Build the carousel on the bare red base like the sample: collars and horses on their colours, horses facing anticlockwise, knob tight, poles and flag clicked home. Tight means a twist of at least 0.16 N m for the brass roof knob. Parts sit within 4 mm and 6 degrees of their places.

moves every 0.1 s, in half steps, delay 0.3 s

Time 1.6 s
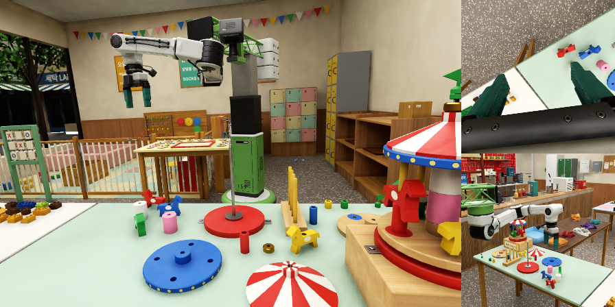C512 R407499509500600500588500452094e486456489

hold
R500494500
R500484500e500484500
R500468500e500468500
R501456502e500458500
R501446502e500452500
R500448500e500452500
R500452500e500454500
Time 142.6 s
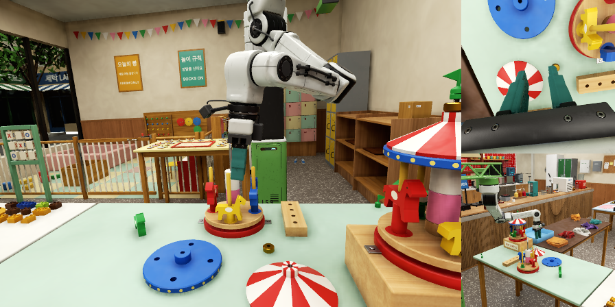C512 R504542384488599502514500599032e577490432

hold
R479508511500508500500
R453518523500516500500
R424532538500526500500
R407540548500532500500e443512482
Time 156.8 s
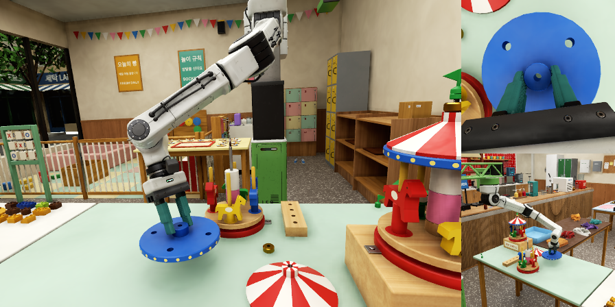C512 R468567385528592471429500430039e519467413

R529370548e550418477
R539380563e551422483
R546390578e550428489
R554406589499502498500e546436494
R559418598e543448496
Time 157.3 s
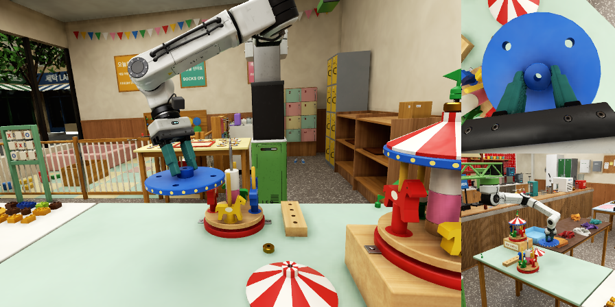C512 R474534396528592471429499430039e532444405

R566436608e536460500
R569454613502500499500e527478501
R566476612e517498501
R561498604502502499500e504516499
R541520571e494524499
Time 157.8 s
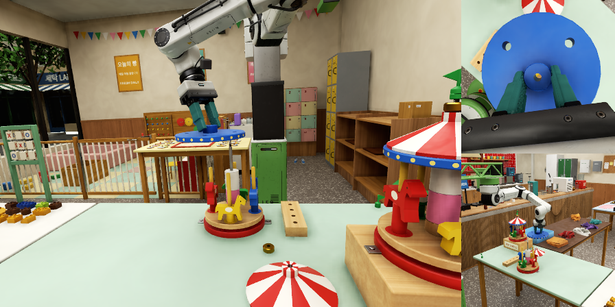C512 R491515421528591470428499431039e543432404

R520530537
R506524513
R501508504
hold
hold
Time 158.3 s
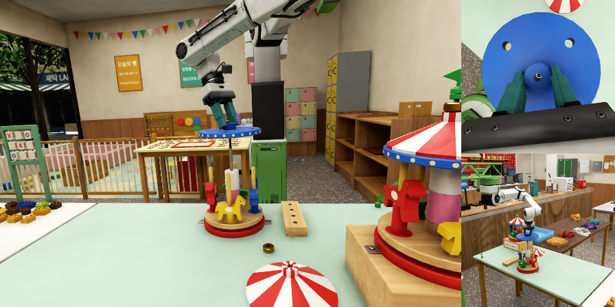C512 R500519437528591470427500431039e543437404

hold
R498502501
R498506501
R500508500
R500510500
R500510500
R498510501
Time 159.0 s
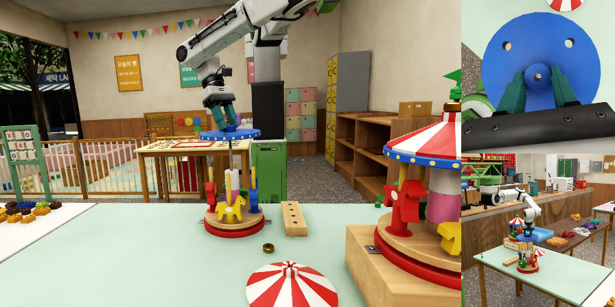C512 R500520437528591470427500431039e543438404

R499510503
R501510502
R500508500
R500508500
R500510500
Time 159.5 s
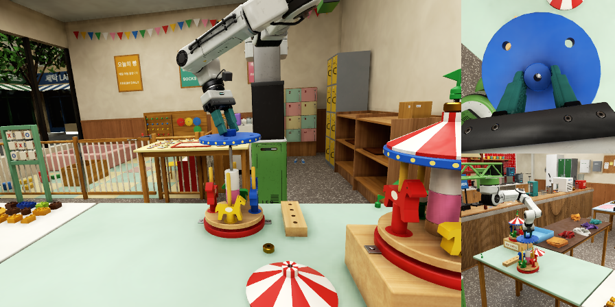C512 R500523437528591470427500431039e542441404

R500510500
R500510500
R499510503
R501508502
R500508500
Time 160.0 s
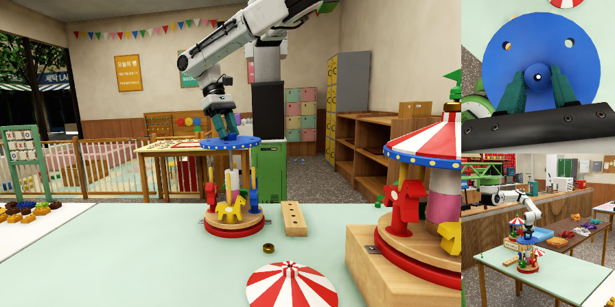C512 R500526437528591470427500431039e542443405

R500510500
R500508500
R500502500
hold
hold
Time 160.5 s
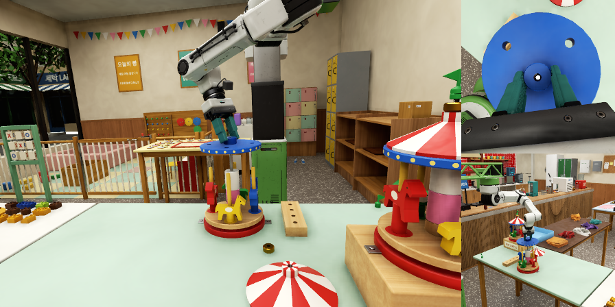C512 R500529437528591470427500431039e542445405

R500526500
R500552500
R501558502
R501550502e492530505
R500538500e491518504
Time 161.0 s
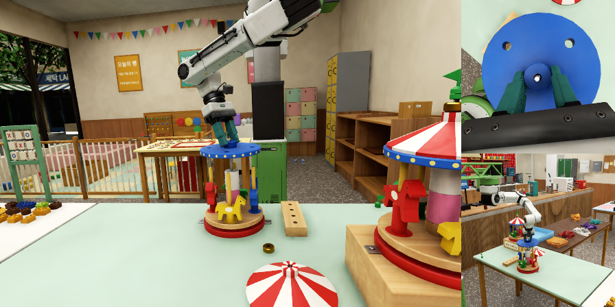C512 R500535437528591470427500431039e541449405

R500528500
R500520500
R501518502500500500511
hold
R500502500
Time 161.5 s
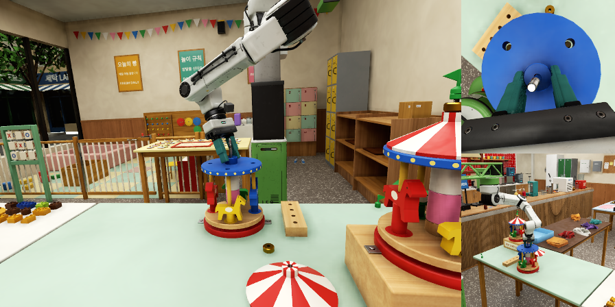C512 R500545437528591470427500431039e540454406

hold
hold
hold
hold
hold
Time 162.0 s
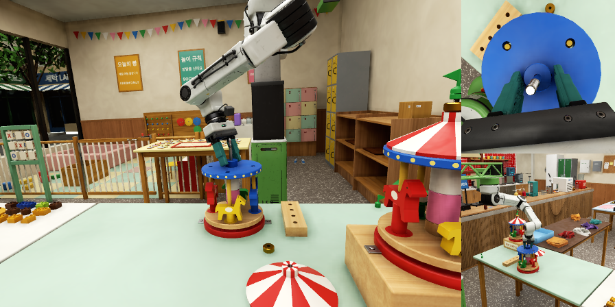C512 R500547437528591470427500431050e539455407

R500474500
R503450498500498500500
R523436487502492503500
R548442471505486504500
R574468449507478507500
R589498432509472511500e647456528
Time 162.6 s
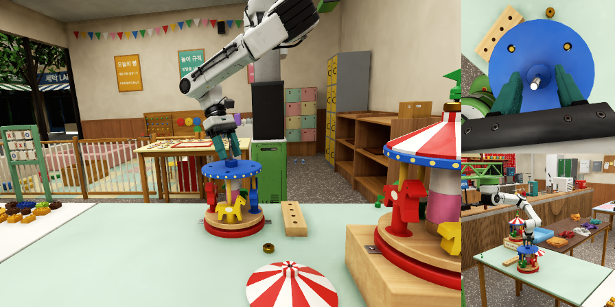C512 R502538436528592471429500430050e544450405

R591522419509470513500e644472542
R582534413509468513500e626486547
R569542407509468513500e596504545
R557546401507468514500e571518540
R542550396505468516500e547536532
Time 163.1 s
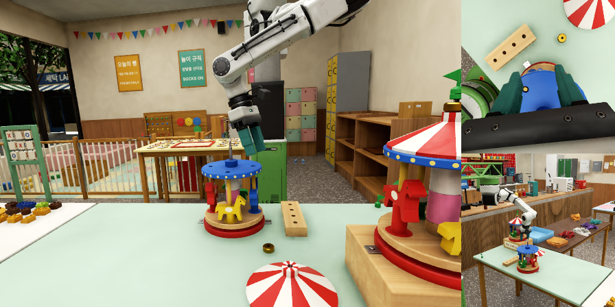C512 R522538417524596485448500414050e578440413

R530554392505468516500e523548521
R514558390504468517500e498556508
R502560389503470515500
R490562390500472514500
R482564392500472514500
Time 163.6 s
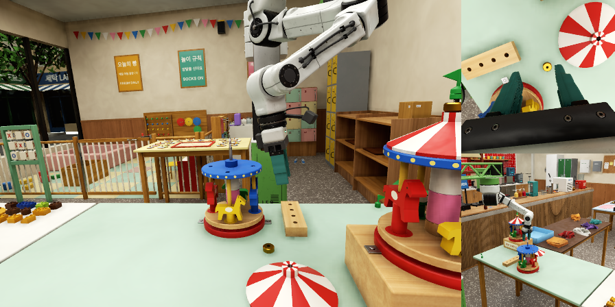C512 R533552389513599497476501403050e589450419

R476566401499476513500
R472564413499480510500
R476554442500486507500e427548490
R482542469498492504500
R490522488
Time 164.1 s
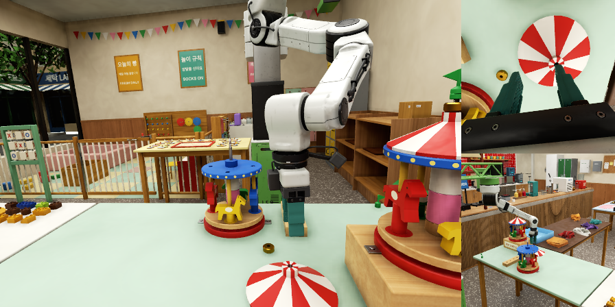C512 R529569362502600501499501400050e573469417

R493508497
hold
hold
hold
hold
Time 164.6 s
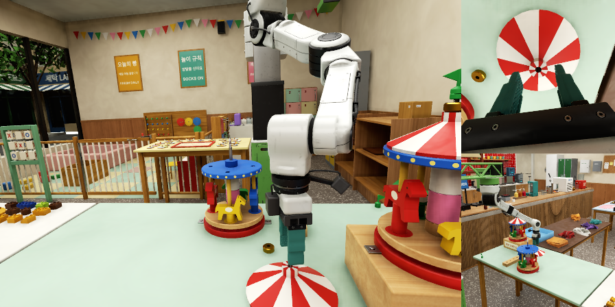C512 R527575358500600500503500400050e566473417

R498516501
R498534501
R497544502
R498540501500500500460
R498528501500500500460
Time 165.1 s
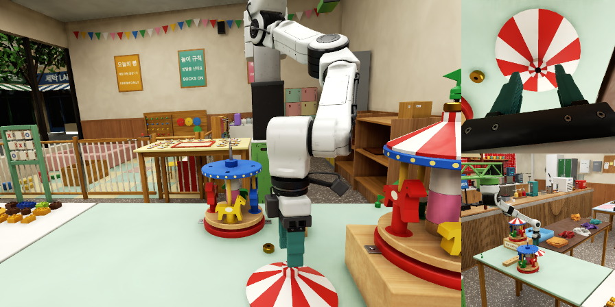C512 R527578358500600500503500400050e564476417

R500514500500500500460
hold
R500500500500500500460
R500500500500500500464
hold
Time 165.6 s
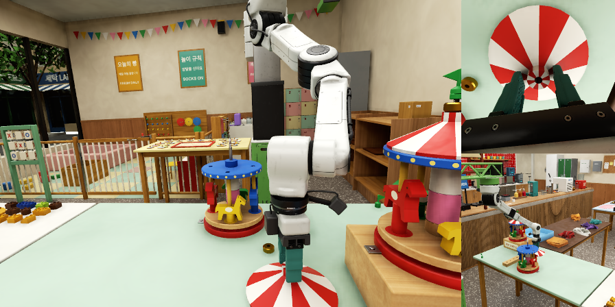C512 R527585358500600500503500400036e559480419

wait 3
R500476500
R499450503
R496424512e557444489
R488410529e566432491
R482398550e572424496
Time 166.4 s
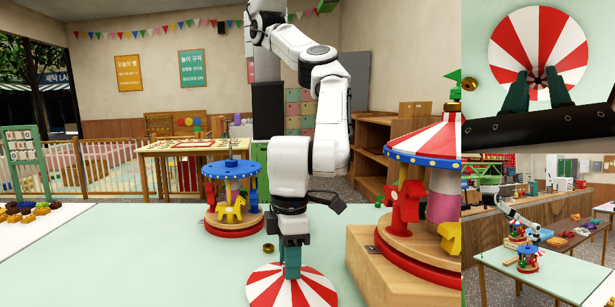C512 R526581358500600500503500400030e563477418

R477392567501498502500e570422502
R475390579e563422504
R473392582e547424503
R469396585
R469398587
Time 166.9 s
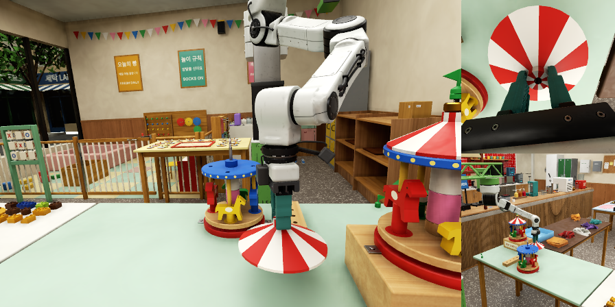C512 R523557370500600499504499400030e581458417

R468398590
R466400591
R466404594e513468506
R465408597502498499500e512500507
R465412600e500504500
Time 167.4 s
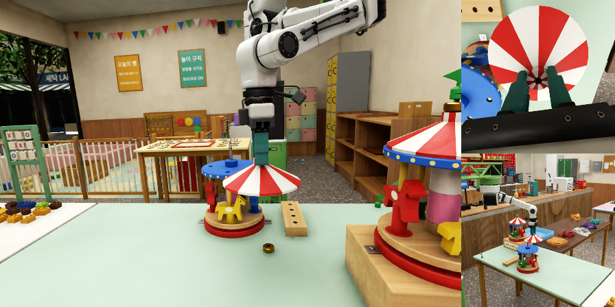C512 R515530392500600499504499400030e589441418

R462418603e486486490
R460434610e467476479
R457458614e450484471
R465510597e451514472
R475556569
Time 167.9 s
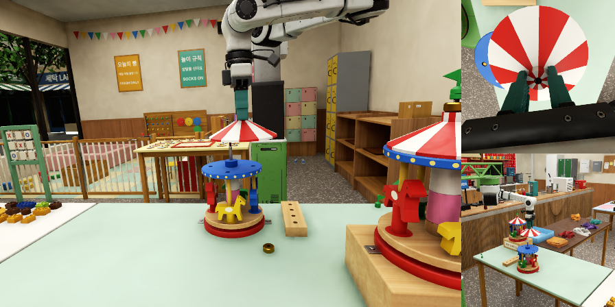C512 R507507418500600499505499400030e587437417

R486568538
R493552514
R498528501
R500510500
hold
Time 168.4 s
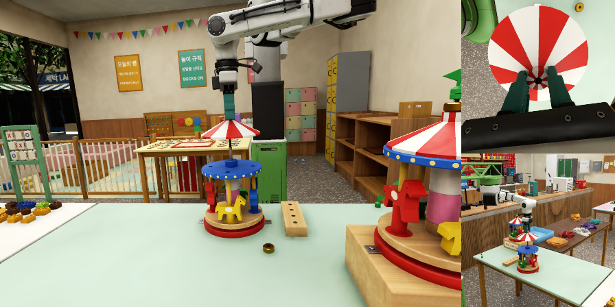C512 R500515437500600500505500400030e578445413

hold
hold
R499500498
R497504499498498501500
R497508499
R498508501500500500500
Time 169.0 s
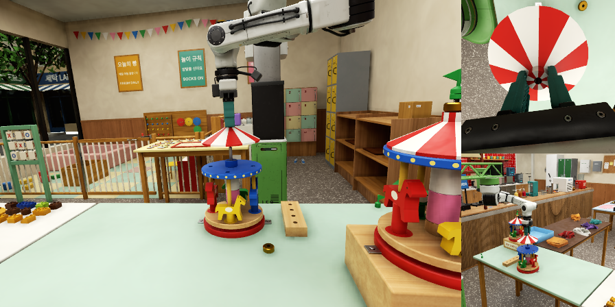C512 R500517437500600500505500400030e578447413

R500510500
R500510500
R500510500
R500510500
R500510500
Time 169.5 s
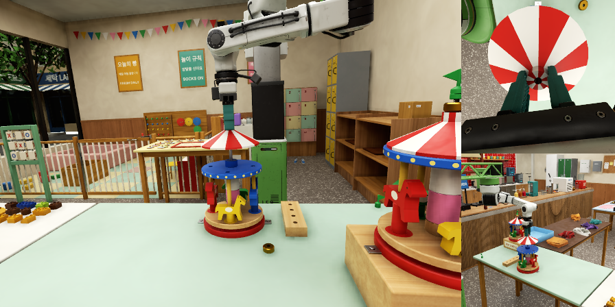C512 R500520437500600500505500400030e578448413

R501510502
R501510502
R500512500
R500512500
R500510500
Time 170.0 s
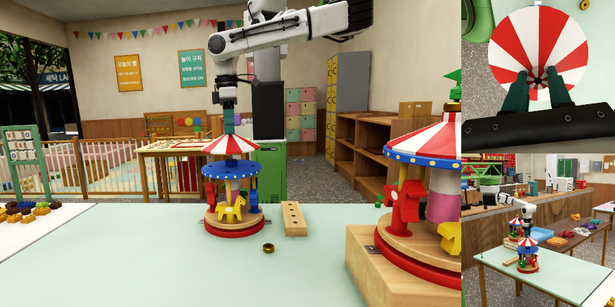C512 R500523437500600500505500400030e578450414

R500510500
R498510501
R498510501
R500510500
R500506500
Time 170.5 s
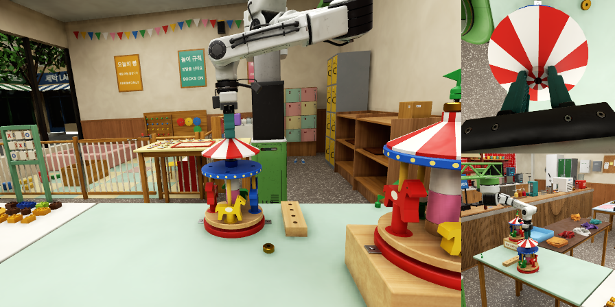C512 R500526437500600500505500400030e577452414

hold
hold
R500522500e500506500
R500544500e497518502
R500544500
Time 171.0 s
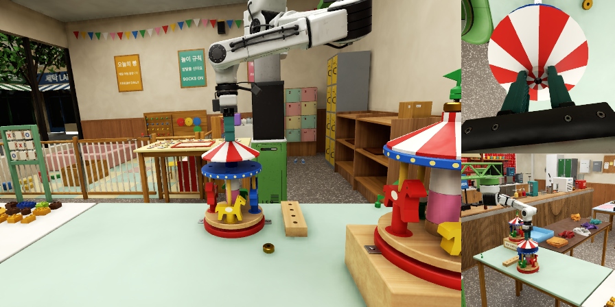C512 R500528437500600500505500400030e577453414

R500530500
R501516502
R501506502500500500512
hold
hold
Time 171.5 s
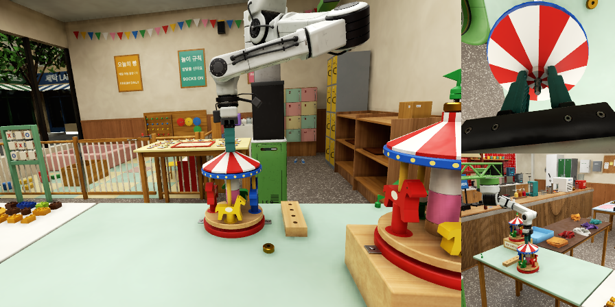C512 R500537437500600500505500400030e577458415

hold
hold
hold
hold
hold
R500474500
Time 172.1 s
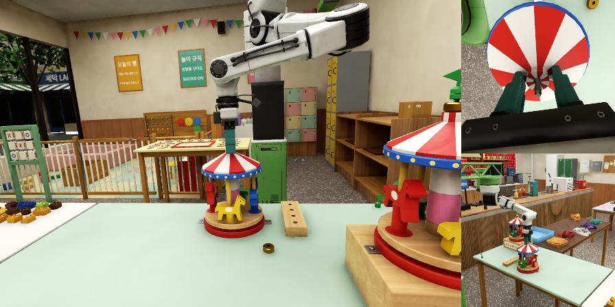C512 R500537437500600500505500400042e577458415

R501448497
R506422484
R517416467
R535454437
R547508412e556478528
R550554405e547504529
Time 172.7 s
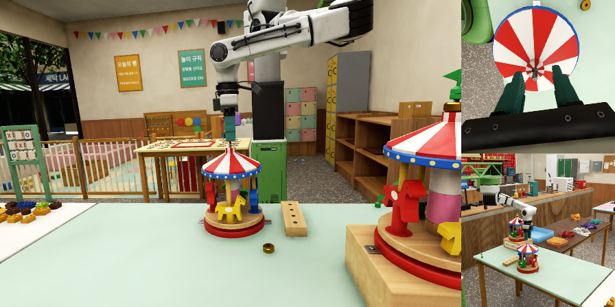C512 R501523434500600500505500400042e580449414

R547578412500500500506
R541594421
R537602428
R532608439e496554512
R528612448e487556509
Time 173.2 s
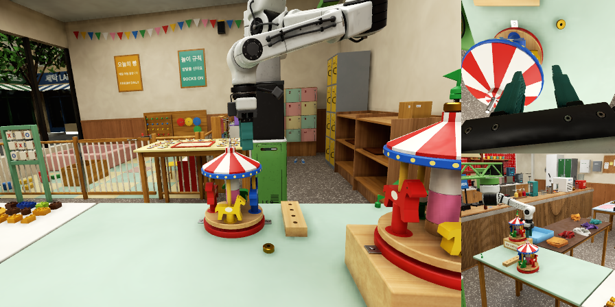C512 R513536411500600501505501400042e591452421

R524618456e479562509
R519620464e473568510
R513616472e469568511
R508606483e467564512
R503582493e473550510
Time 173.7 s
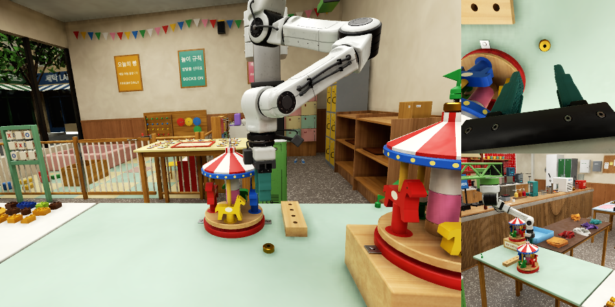C512 R520566397500600501505501400048e587468424

R501554497e481532508
R499526498
hold
hold
hold
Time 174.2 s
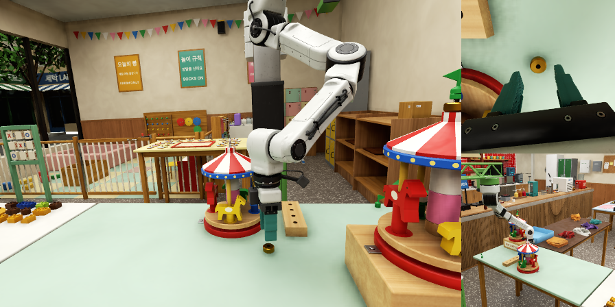C512 R521585394500600500505500400048e581479426

R500516500
R500534500
R499544503
R501540502500500500460
R500528500500500500460
R500514500500500500460
